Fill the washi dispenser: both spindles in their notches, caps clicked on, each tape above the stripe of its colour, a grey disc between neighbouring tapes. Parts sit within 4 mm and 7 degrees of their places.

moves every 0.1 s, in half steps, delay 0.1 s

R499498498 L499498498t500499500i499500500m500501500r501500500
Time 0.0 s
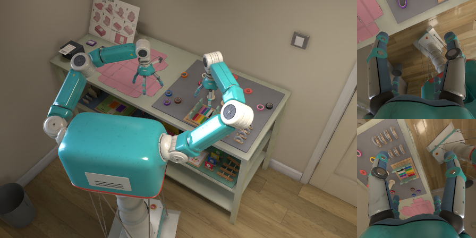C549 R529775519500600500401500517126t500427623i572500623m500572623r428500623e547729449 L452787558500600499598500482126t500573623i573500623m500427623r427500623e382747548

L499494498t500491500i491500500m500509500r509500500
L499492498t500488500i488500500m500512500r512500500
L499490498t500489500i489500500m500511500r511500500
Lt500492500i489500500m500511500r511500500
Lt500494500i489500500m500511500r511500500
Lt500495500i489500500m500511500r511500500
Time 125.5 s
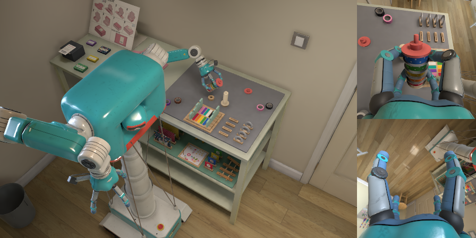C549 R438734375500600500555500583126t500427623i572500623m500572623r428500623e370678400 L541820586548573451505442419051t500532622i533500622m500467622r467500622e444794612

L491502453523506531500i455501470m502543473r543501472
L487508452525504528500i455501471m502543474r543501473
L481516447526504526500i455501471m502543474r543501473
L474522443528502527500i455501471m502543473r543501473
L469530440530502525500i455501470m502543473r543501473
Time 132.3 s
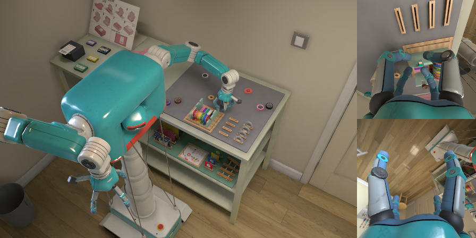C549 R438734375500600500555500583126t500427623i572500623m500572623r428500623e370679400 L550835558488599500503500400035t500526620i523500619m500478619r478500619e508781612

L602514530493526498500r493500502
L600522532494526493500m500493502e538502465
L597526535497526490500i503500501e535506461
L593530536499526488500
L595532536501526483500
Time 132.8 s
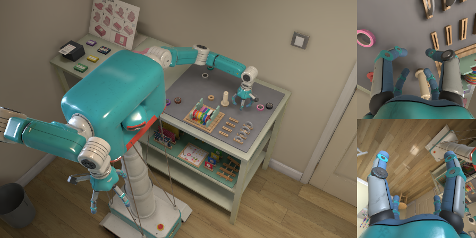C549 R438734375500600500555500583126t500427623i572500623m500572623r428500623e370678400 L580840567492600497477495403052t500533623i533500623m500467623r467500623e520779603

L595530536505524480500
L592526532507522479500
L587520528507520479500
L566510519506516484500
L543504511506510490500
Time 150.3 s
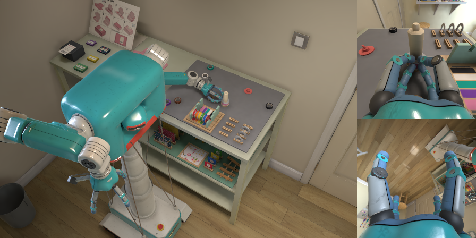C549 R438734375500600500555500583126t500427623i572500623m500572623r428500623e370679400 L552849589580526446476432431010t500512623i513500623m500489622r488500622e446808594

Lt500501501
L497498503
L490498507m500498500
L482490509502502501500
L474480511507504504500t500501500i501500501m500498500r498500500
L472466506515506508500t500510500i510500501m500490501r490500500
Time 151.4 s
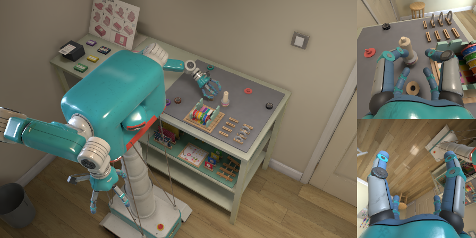C549 R438734375500600500555500583126t500427623i572500623m500572623r428500623e370679400 L543837588568551447477446419050t500532624i531500623m500469623r468500623e437792610

L494484472531512521500e532440553
L493490469531510521500e538458539
L493492467529510523500e541476528
L491494467529510523500e547488520
L488494466529508523500
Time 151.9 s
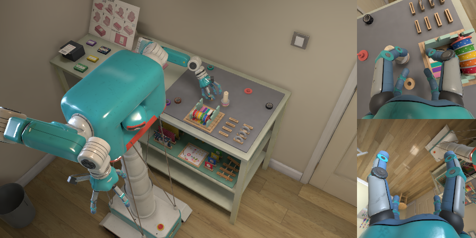C549 R438734375500600500555500583126t500427623i572500623m500572623r428500623e370678400 L541835581552574457476464410053t500533624i533500623m500467623r467500623e446778623

L485494463530506525500
L480488460528506527500
L476484459526506528500
L470480459526504528500
L463474456526504528500
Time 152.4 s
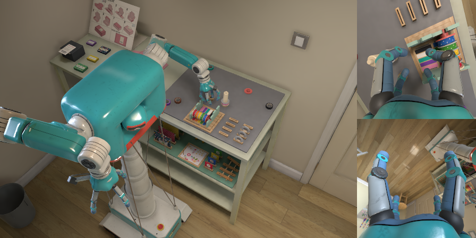C549 R438734375500600500555500583126t500427623i572500623m500572623r428500623e370678400 L536833571529593477476483404053t500533624i533500623m500467623r467500623e463777626

L456466454525504528500
L450460454523504531500
L460466468517502522500
L479480485508502512500
L490490494502500506500
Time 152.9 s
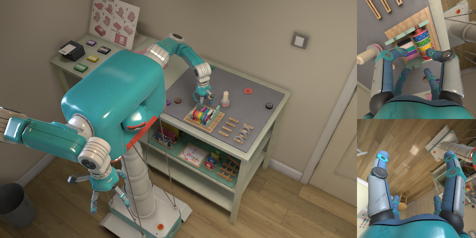C549 R438734375500600500555500583126t500427623i572500623m500572623r428500623e370678400 L524825560504600497475499403053t500533624i533500623m500467623r467500623e486776625

L495492495501500504500e521480502
L501492489502504501500e560414512
L501494487e590346510
L493494496502500506500e595316490
L488494503502498508500e561370481
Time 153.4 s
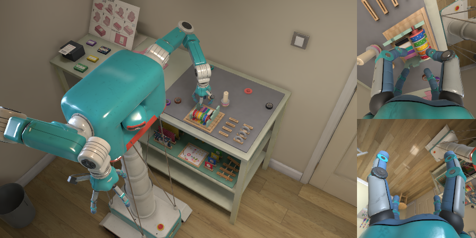C549 R438734375500600500555500583126t500427623i572500623m500572623r428500623e370678400 L523823558502600499473500404053t500533624i533500623m500467623r467500623e499758626

L493496504e525444487
Le505488496
hold
hold
hold
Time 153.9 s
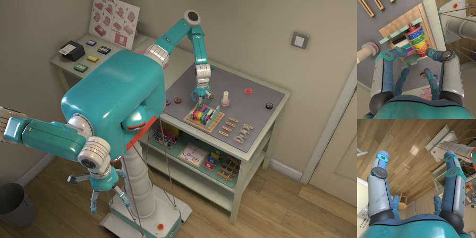C549 R438734375500600500555500583126t500427623i572500623m500572623r428500623e370678400 L522823558499600500474500403053t500533624i533500623m500467623r467500623e507741623

hold
hold
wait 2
B496500500
B485500500
B472500500
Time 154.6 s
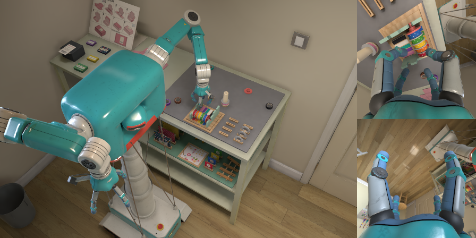C549 R438734375500600500555500583126t500427623i572500623m500572623r428500623e370678400 L521823558499600500474500403053t500533624i533500623m500467623r467500623e507741623

B461500500
B451500500
B443500500
B439500500
B438500499
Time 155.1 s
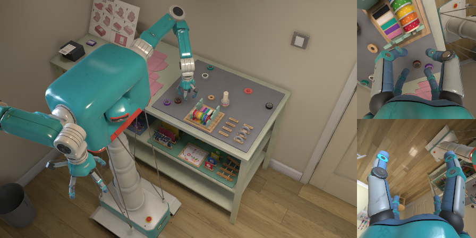C549 R416734390500600500555500583126t500427623i572500623m500572623r428500623e351678413 L500823573499600500474500403053t500533624i533500623m500467623r467500623e488741636

B438500499
B444500499
B453500499
B462500499
B475500499
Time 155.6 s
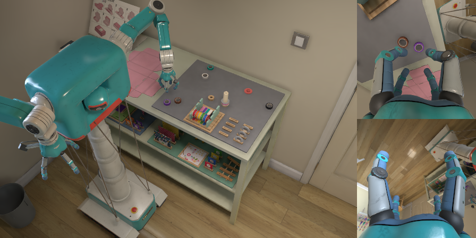C549 R391734407500600499555500583126t500427623i572500623m500572623r428500623e325678430 L475823589499600500474500403053t500533624i533500623m500467623r467500623e463741653

L504498499500498500500 B488500499
hold
hold
hold
hold
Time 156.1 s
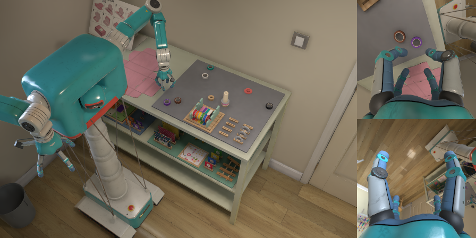C549 R388734408500600500555500583126t500427623i572500623m500572623r428500623e320678434 L472823592499600500475500403053t500533624i533500623m500467623r467500623e457741657

L502512508 B500500500
L509530510498500501500
L514554513496500501500
L512574513494500502500
L501584502
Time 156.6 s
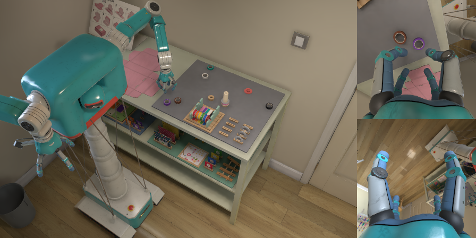C549 R388734409500600500555500583126t500427623i572500623m500572623r428500623e320678434 L473832594499600498475498403053t500533624i533500623m500467623r467500623e455746658

L487580489502502499500
L486560485505502496500
L490536486505500496500
L494516493
hold
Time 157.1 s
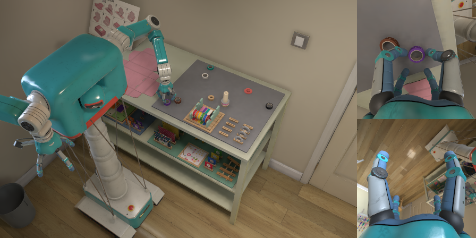C549 R388734409500600500555500583126t500427623i572500623m500572623r428500623e320678434 L472848592500600500474500403053t500533624i533500623m500467623r467500623e452766656

hold
hold
hold
hold
hold
